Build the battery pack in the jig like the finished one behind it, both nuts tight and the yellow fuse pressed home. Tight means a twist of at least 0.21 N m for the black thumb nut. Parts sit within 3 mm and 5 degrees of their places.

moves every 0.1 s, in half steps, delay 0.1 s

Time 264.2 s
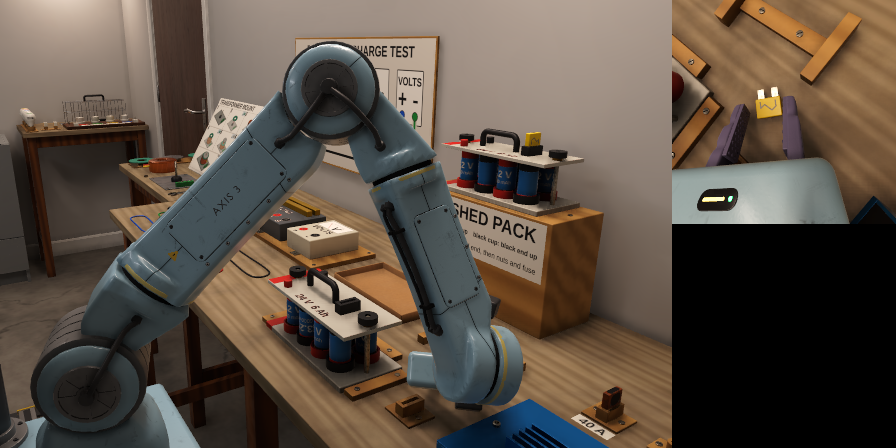C516 R547611433515560578598500481040e500511413

R497508502
R496514505500500500479
R496510505
R494504502
hold
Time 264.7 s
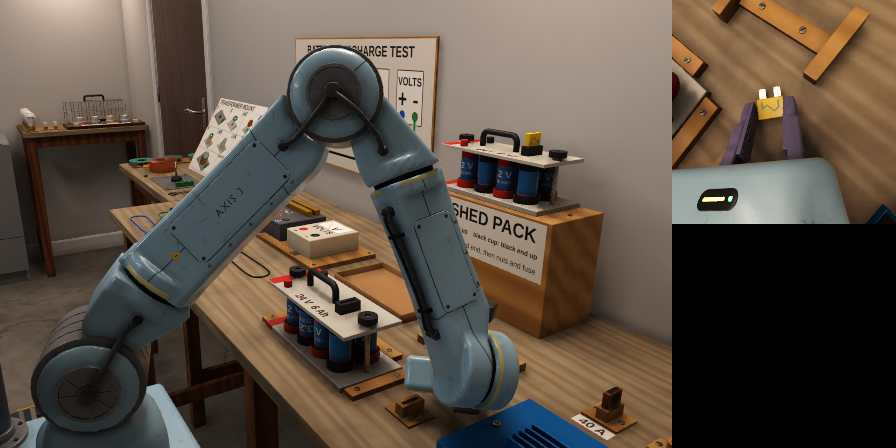C516 R546613433515560578598500481029e501512414

hold
hold
hold
hold
R500494500
R500486500
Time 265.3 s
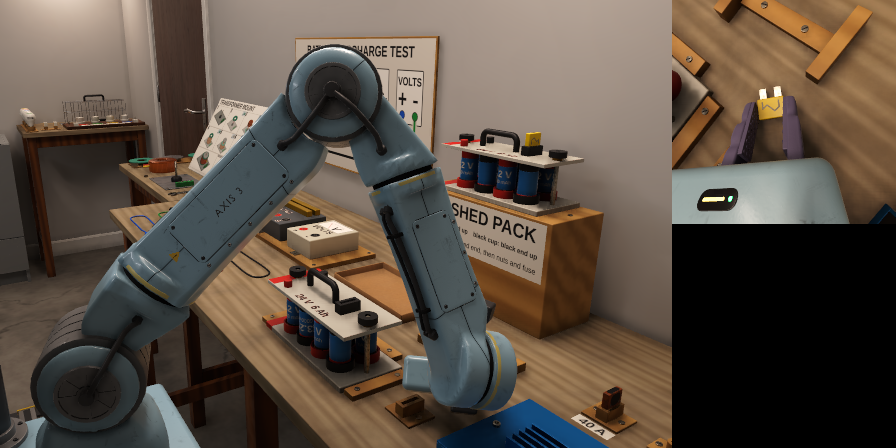C516 R546613433515560578598500481028e501512414

R498472501
R495458503494498502500
R482440509481490503500
R469424518464482504500
R460422523453478505500
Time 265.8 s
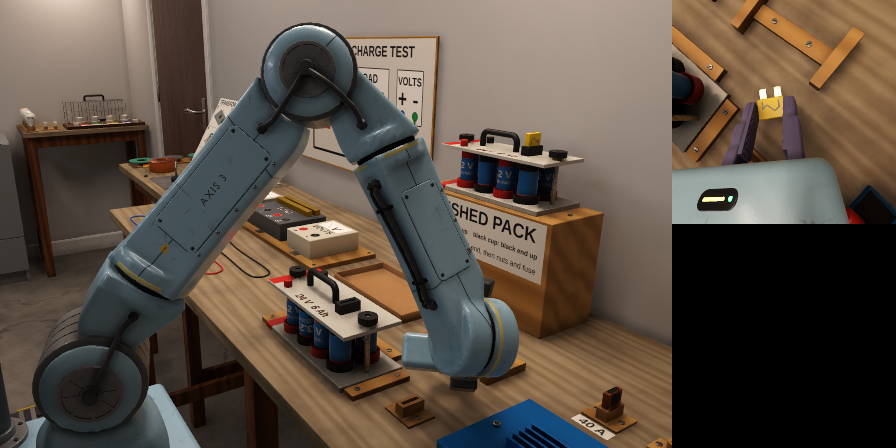C516 R544604434512565575599500485028e492505415

R457424526447476503500
R453430526443474501500
R450444526440472499500
R451458527438472497500
R452474529440472492500
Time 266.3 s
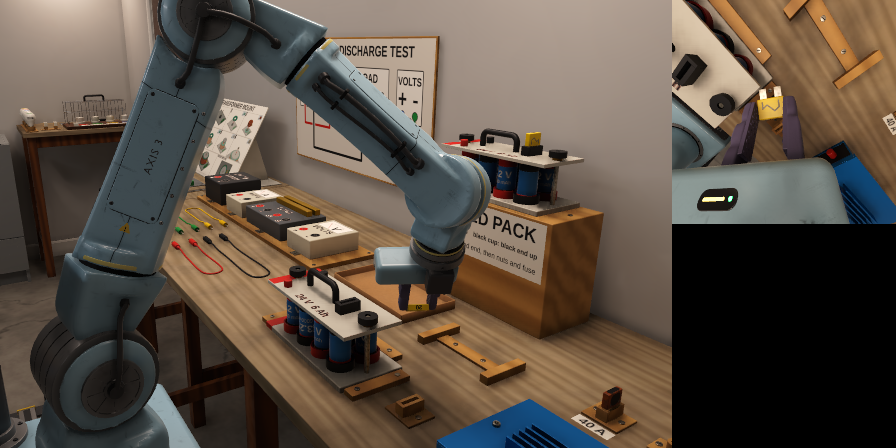C516 R532584441498593536600499508028e465492422

R449486528437472488500
R449492528438472485500
R449496528440472482500
R449496528441472479500
R452498529444472477500e449510550
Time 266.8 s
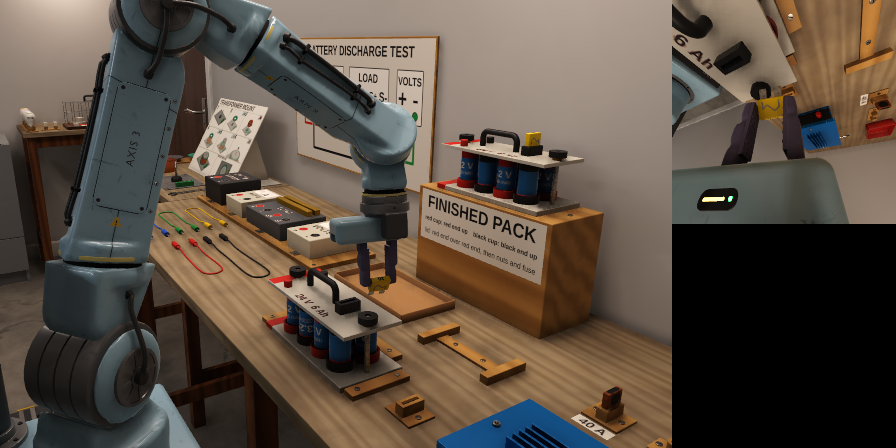C516 R518580448508598481594499534028e449490429

R455502527449474476500
R465506520461480480500
R482512509478488488500
R494516502
R498512501
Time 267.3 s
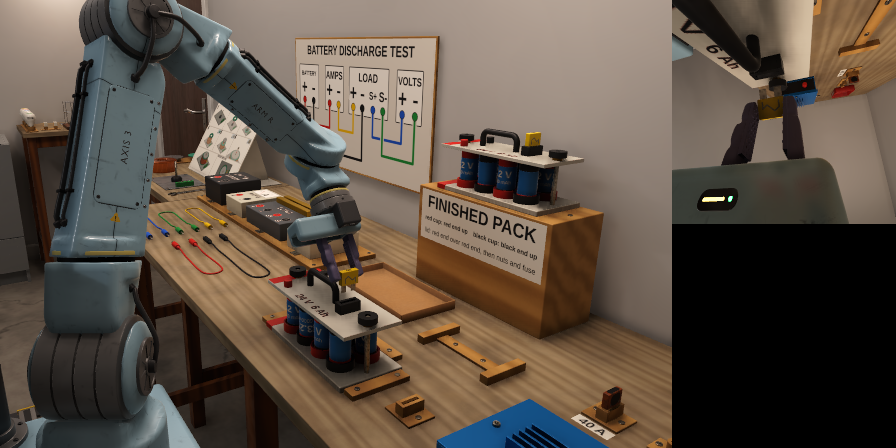C516 R508581454532580449585500553028e439493440

R499506503
R500502500
hold
hold
hold
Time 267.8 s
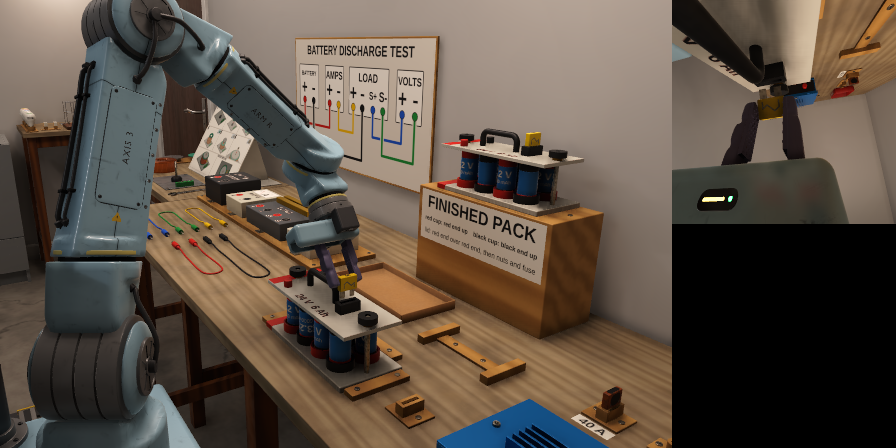C516 R508583454532580449585500553028e439493441

R500502500
R502506499
R502508499
R500508500499500498500
R500508500
R501510502
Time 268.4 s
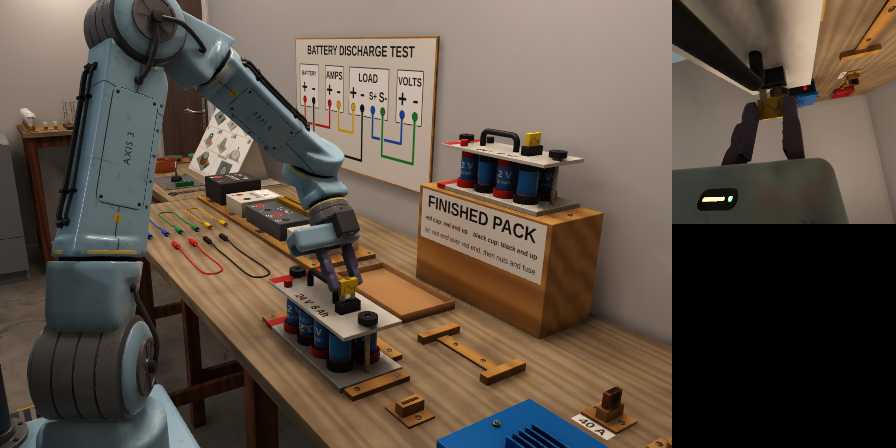C516 R508584454532579449585500553028e439494442

R500508500
hold
hold
R500506500
R500508500
R502512499
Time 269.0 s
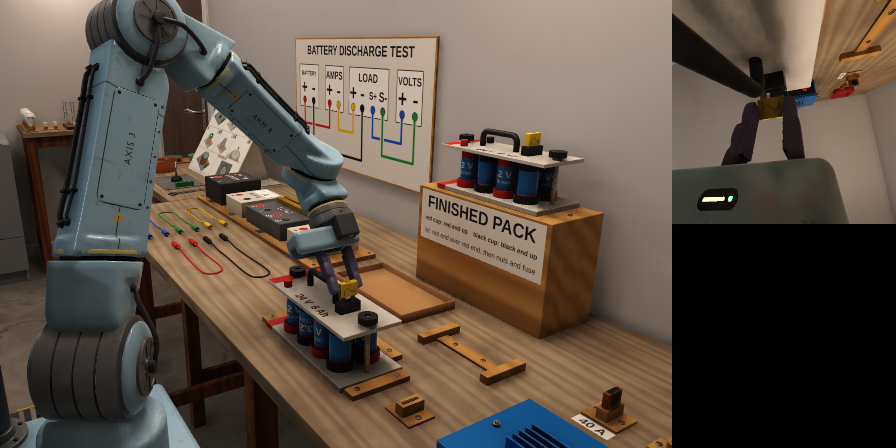C516 R508585454533579448585500553028e439494444

R499514498
R499516498
R499520498
R502520499
R502518499
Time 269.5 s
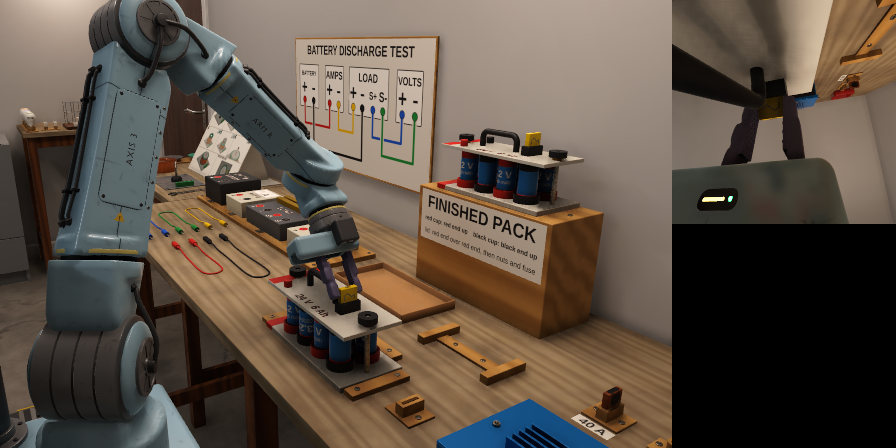C516 R508587454533579448585500553028e439495445

hold
hold
R502510499
R502504499
R502500499
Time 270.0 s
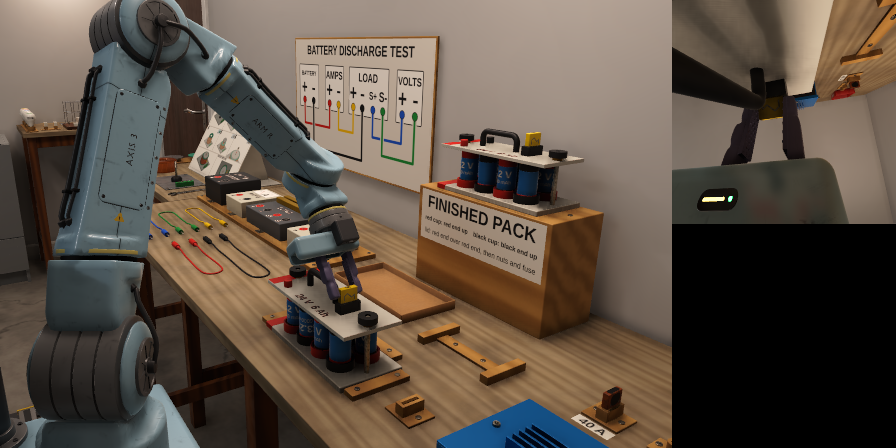C516 R508587454532579448585500553028e439495445

R502498499
hold
hold
R504496502500500500512
R507496503
hold
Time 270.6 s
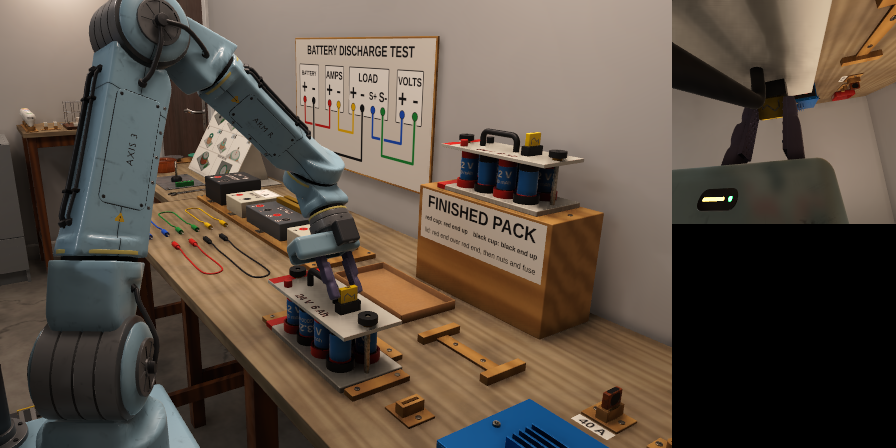C516 R508587454532580449585500553028e440495445

R501500502
hold
hold
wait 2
R500480500
R500458500504500502503
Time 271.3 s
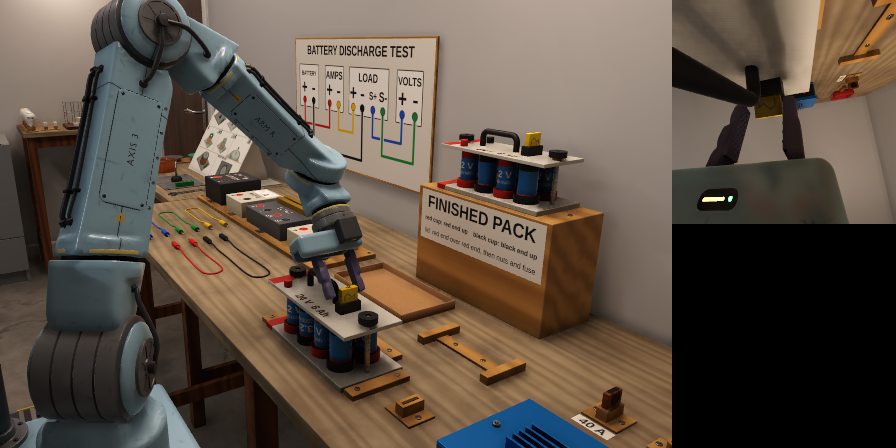C516 R509587455532580449585500553040e440495445

R498436501520500513503
R499420503541500526500
R498414501559500536500
R498420504564500539500
R499440506552500533500
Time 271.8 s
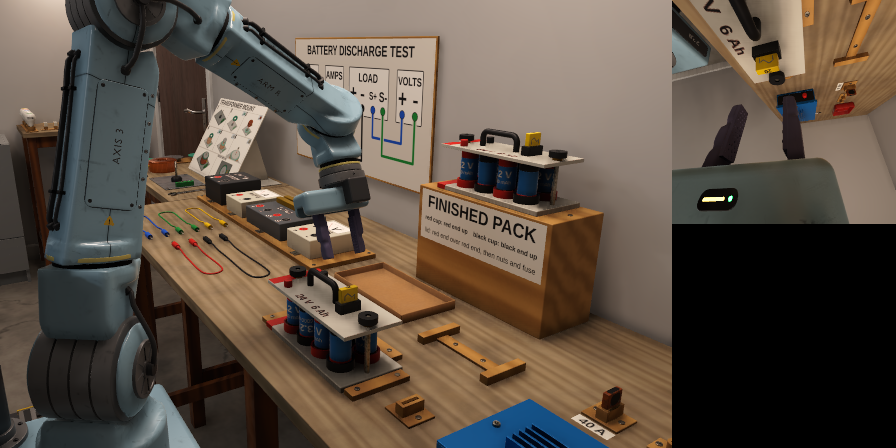C516 R509569455517595472585500553043e441488423

R499462506535498520503
R498482504518500510500
hold
R500502500500500500500
hold
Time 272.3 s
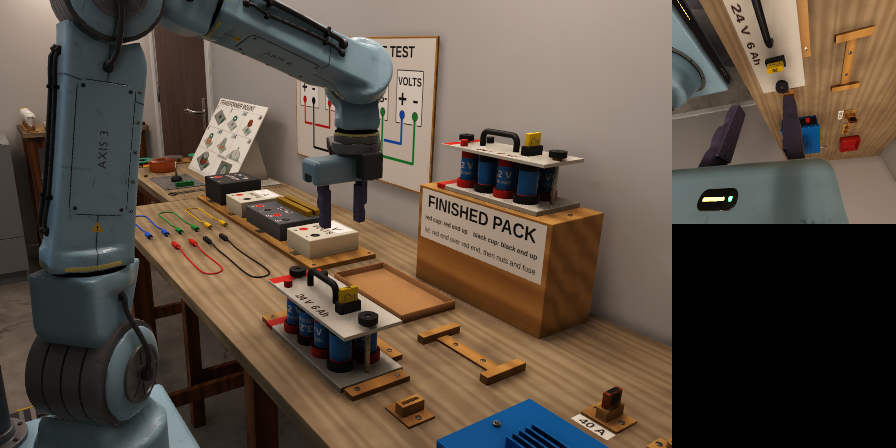C516 R508560456500600501585499553046e442486413

R500500500
hold
hold
hold
hold
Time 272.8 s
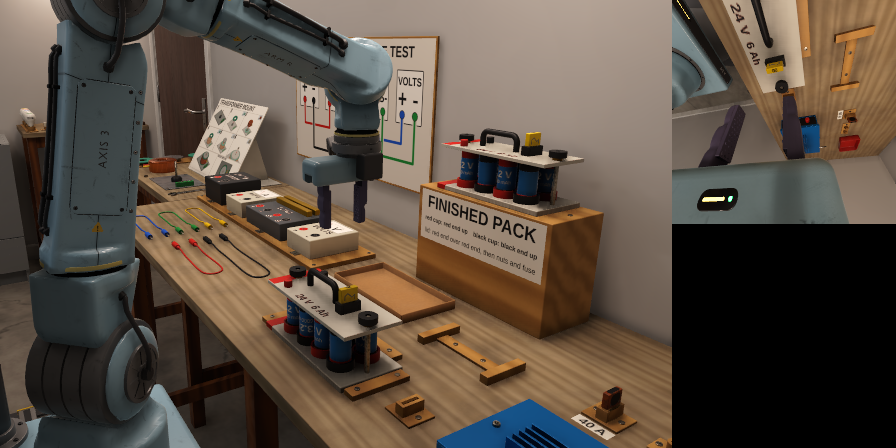C516 R508560456501600500585499553046e442486413

hold
hold
hold
hold
hold
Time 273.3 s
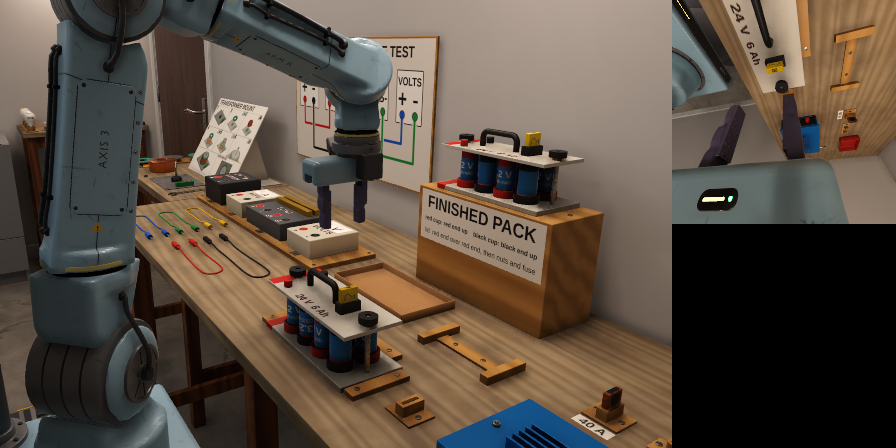C516 R508560456501600500585499553046e442486413

done
